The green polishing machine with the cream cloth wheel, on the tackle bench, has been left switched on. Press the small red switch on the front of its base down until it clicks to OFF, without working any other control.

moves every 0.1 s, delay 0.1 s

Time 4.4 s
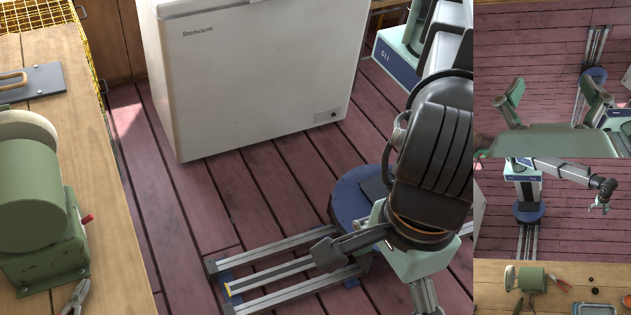C546 R542620317500600500464500593096e552571339

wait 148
R492502507500500501500
R483505515499500503500
R469508526498500504500
R459511534497500506500
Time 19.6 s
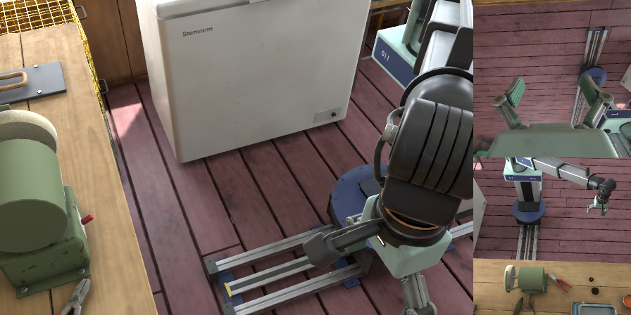C546 R538621321498600499464500593096e549572343

R450513541497500507500
R445515546497500508500
R442516548497500509500
R440517549497500509460
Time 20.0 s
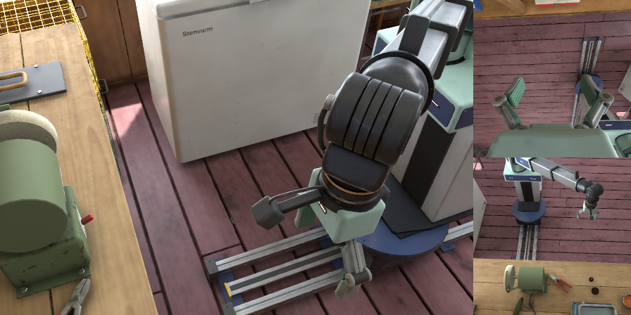C546 R522625334490599496464500593096e539576357

R440517549497500509460
R439517548497501509460
R439517548497501509500
R439517547497501509460
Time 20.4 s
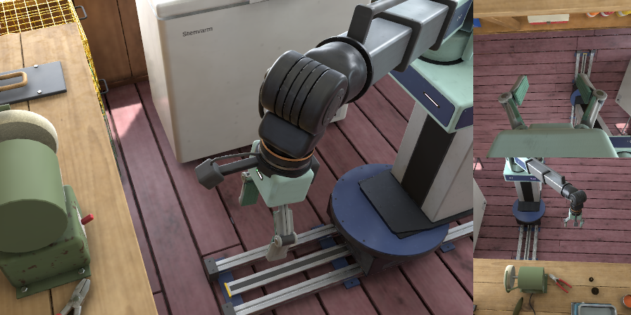C546 R503630349481598492464500593062e527582373

R439517546497500509460
R439518546497500509460
R438519545497500509464
R437519544497500509500
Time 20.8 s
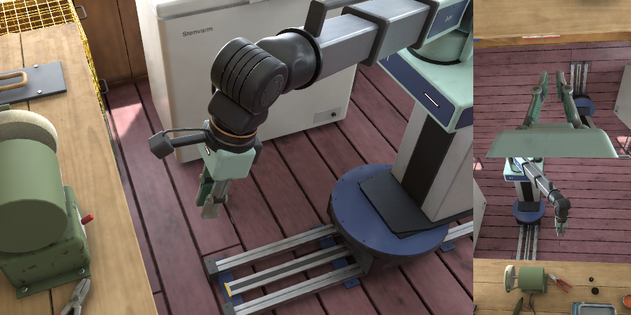C546 R481637365471595489464500593000e515589388

R436519543497500509500
R436519541497500509500
R435521539497500509500
R434522535497501509500
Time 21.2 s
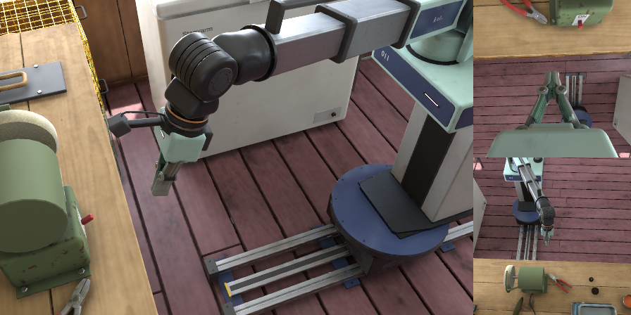C546 R463642376463592486464500593000e502596401

R437522529497501509500
R442521521497500508500
R453519512498500506500
R465514505498500505500
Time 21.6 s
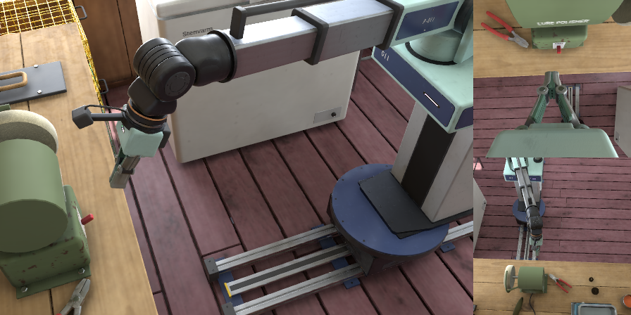C546 R444649384456588483464500593000e489603409

R479509501
hold
hold
R499500500
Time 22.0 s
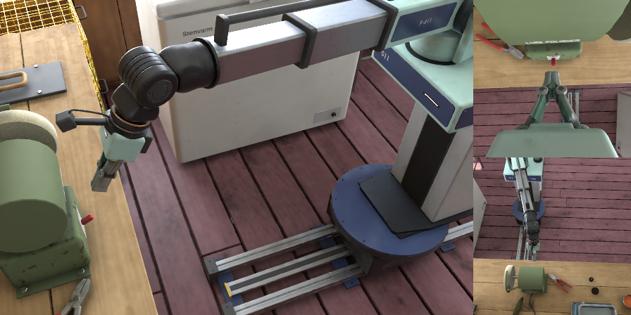C546 R439651384454587482465500594000e485606409

hold
hold
hold
hold
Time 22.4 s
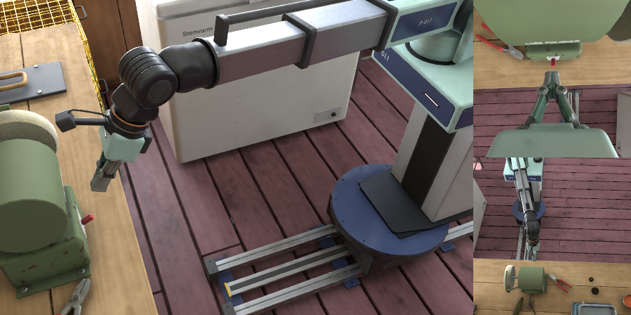C546 R439651384453587482465500594000e485606409

hold
hold
hold
hold
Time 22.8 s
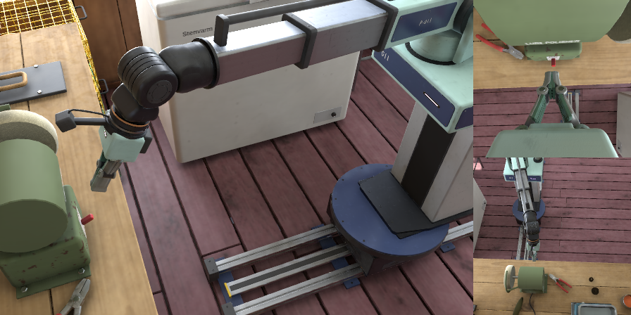C546 R439651384453587482465500594000e485606409

hold
hold
hold
hold
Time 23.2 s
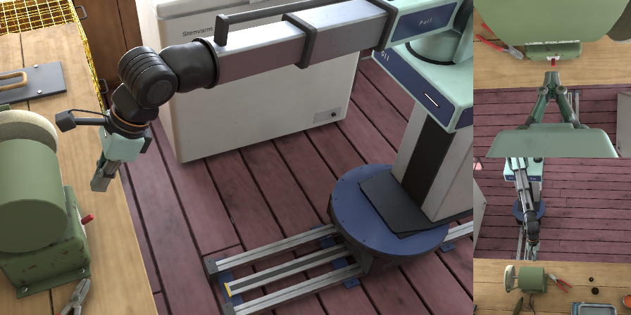C546 R439651384453587482465500594000e485606409

hold
hold
hold
hold
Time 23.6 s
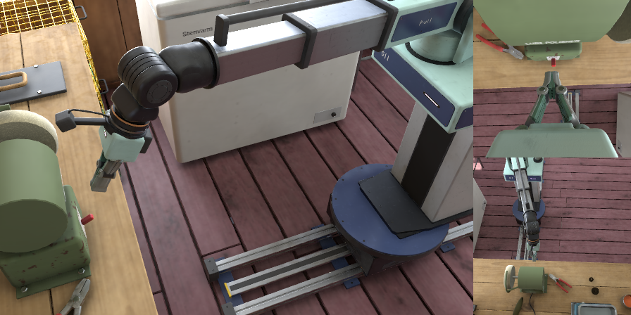C546 R439651384453587482465500594000e485606409

hold
hold
hold
hold
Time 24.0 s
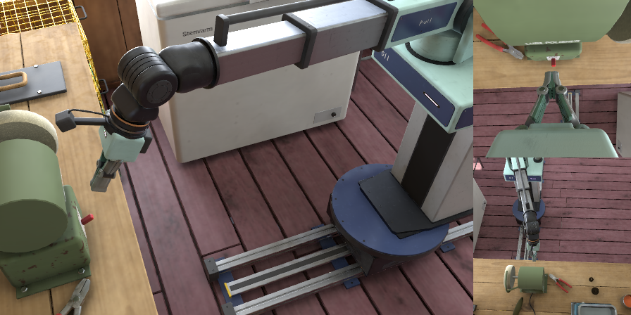C546 R439651384453587482465500594000e485606409

hold
hold
hold
hold
